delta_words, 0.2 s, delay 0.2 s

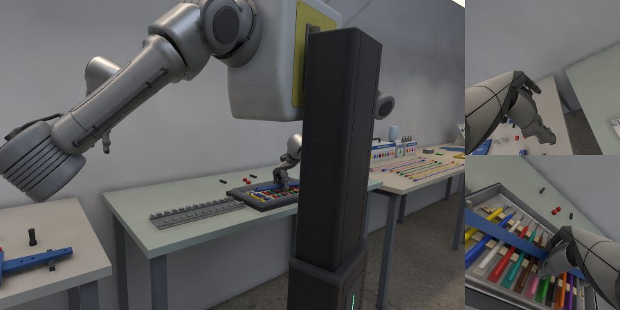R 230 384 1216, 13 99 -8, -51 13 85, 0, tips 19 47 122, 21 55 123, 7 49 67, -11 46 60. L -396 136 843, 0 100 7, 76 4 -65, 64, tips 10 3 134, 16 -107 136, 7 -47 80, -11 -43 71. Base. Camera 1261, 0 18 98, 100 -2 0

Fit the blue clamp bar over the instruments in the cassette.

R up 1 tipaway 0t500507497i500493496m500499500r500500500 L right 56 down 59 away 67 tipaway 5 cw 1 tipright 1 close 10t501494500i500508500m500500500r500500501 B500500500
